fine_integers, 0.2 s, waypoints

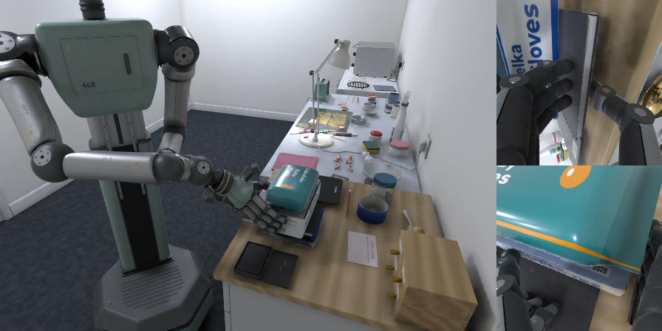R 538 349 103, 25 81 -53, 92 -37 -14, 126, tips 0 -77 145, 23 75 146, 0 74 147, -23 74 147. L 450 325 50, 64 64 -42, -30 -29 -91, 12, tips 0 15 145, 23 -15 147, 0 -15 147, -23 -15 147. Camera 1146 -8 611, -80 37 -48, 42 91 0
53785,34919,10304,-19578,-12077,-9516,12610,0,-7660,14451,2303,7495,14623,0,7367,14672,-2303,7367,14672,45028,32539,4973,-18814,7792,-4954,1166,0,1467,14455,2303,-1463,14669,0,-1469,14669,-2303,-1461,14661

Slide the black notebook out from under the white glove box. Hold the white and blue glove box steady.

53923,34957,10353,-19631,-12003,-9554,11773,0,-7215,14633,2303,7360,14675,0,7360,14675,-2303,7360,14675,44862,32296,4936,-18906,7842,-4912,1240,0,1493,14419,2303,-1507,14625,0,-1508,14621,-2303,-1500,14613
